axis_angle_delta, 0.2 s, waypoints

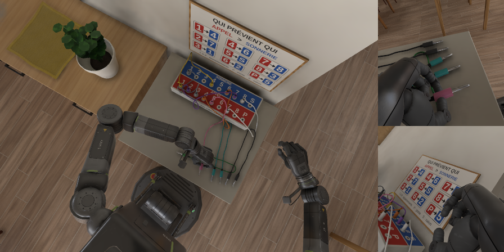R 611 -173 197, 33 72 -60, 25 55 80, 10, tips 17 29 106, 18 65 108, 6 43 74, -10 41 66, -21 39 60. L 355 3 28, -35 -16 -92, -41 91 0, 1, tips 18 -36 105, 19 -58 107, 7 -45 63, -10 -42 56, -22 -42 51. Base. Camera 339 71 1050, 12 10 -99, 64 -77 0

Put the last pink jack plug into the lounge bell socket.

right position: 0.0 0.0 0.0; rotation: -0.61 -0.74 -0.27 0.1; gripper: 1.1; thumb: 0.0 0.0 0.0; index: -0.1 0.0 0.0; middle: 0.0 0.0 0.0; ring: 0.0 0.0 0.0; little: -0.1 0.0 0.0
left position: 3.0 0.1 3.7; rotation: 0.43 -0.89 0.12 8.3; gripper: 0.0; thumb: 0.1 -1.1 -0.6; index: 0.2 1.2 -0.7; middle: 0.0 -0.1 -0.2; ring: 0.1 -0.1 -0.2; little: 0.0 -0.1 -0.1
base: 0.0 0.0 0.0
